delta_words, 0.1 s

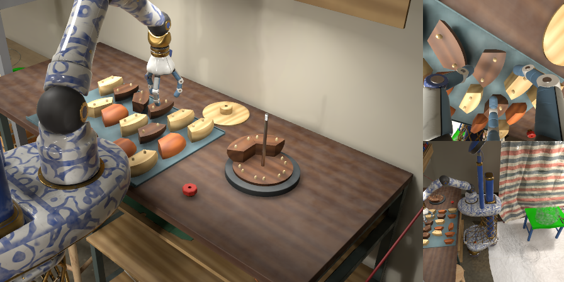R -156 827 1559, 0 100 0, 74 0 -68, 79, tips 0 -48 147, 41 24 147, -41 23 147. Base. Camera 918, 1 54 84, 100 -1 0

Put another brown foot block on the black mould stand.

R left 1 tipaway 0 open 1t500499500i501500500m500500500 B500500500
